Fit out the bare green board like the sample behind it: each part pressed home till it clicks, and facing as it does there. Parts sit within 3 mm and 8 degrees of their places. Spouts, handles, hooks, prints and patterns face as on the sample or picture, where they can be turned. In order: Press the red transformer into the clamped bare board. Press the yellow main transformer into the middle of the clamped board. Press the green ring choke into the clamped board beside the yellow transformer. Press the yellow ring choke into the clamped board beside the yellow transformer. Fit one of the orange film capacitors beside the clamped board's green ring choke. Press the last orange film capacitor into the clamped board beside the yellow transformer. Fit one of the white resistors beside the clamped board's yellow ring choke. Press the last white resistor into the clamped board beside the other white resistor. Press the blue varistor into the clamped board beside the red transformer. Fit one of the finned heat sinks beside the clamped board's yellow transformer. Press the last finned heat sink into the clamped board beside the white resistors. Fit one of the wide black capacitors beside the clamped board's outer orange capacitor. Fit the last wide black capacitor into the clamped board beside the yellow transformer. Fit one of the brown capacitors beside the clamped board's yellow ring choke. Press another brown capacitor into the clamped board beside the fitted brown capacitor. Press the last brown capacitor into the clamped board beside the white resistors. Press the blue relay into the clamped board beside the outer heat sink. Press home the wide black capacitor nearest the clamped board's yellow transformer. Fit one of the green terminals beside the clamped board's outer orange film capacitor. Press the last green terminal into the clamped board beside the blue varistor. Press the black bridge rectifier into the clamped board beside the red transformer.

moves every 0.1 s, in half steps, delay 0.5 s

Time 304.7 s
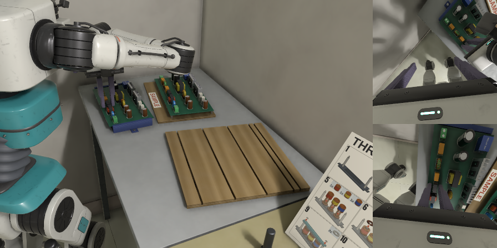C533 R431653517500600500591500541024e496590479 L390620519500600500597500477128e336504501

R518432490500500500540
R529434481500500500540
R537436475500500500540e530450471
R541442474500500500540e533440464
R541452474498500498540
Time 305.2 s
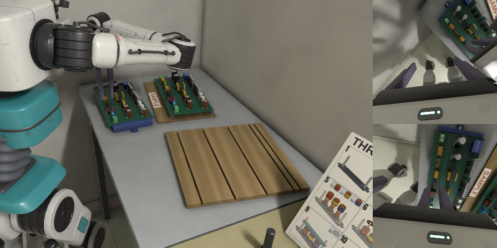C533 R432641516500600500591500541024e497585480 L390620519500600500597500477128e336504501

R534464478498500500540
R527474484500500500540
R518486488500500498525
R509494496
R504500499498500500500
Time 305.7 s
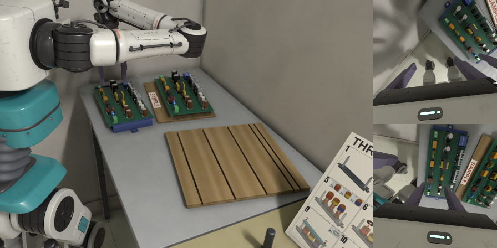C533 R441625510500600500591500541083e504573472 L390620519500600500597500477128e336504501

hold
hold
hold
hold
hold
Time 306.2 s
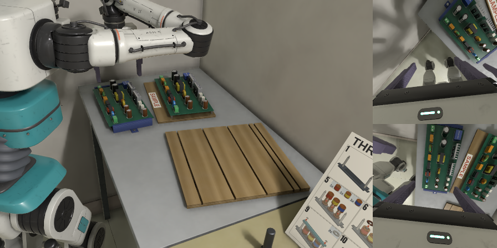C533 R446621507500600500591500541128e507572468 L390620519500600500597500477128e336504501

hold
hold
hold
hold
hold
